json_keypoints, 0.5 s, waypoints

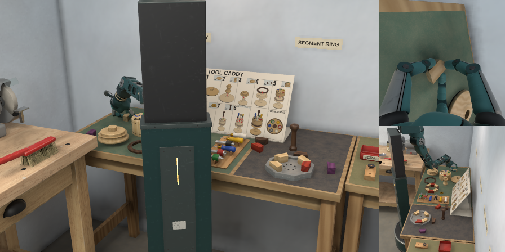R 599 234 35, 68 -14 -72, 18 -92 34, 25, tips 0 -24 152, 13 8 150, -19 11 152. Base. Camera -1546 22 760, 94 -4 -35, -5 -100 -2
{"arm": {"points": [517.5, 250.3, 122.0, 594.9, 254.3, 27.7, 602.9, 213.0, 43.1], "thumb": [0.0, -24.3, 152.1], "index": [13.3, 7.7, 149.9], "middle": [-19.4, 11.2, 151.8]}, "base": [0.0, 0.0, 0.000]}

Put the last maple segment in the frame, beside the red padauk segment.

{"arm": {"points": [490.1, 212.3, 202.9, 572.2, 207.7, 114.2, 576.2, 180.0, 124.5], "thumb": [0.0, -19.8, 150.4], "index": [13.7, 7.6, 149.7], "middle": [-13.5, 7.6, 149.2]}}
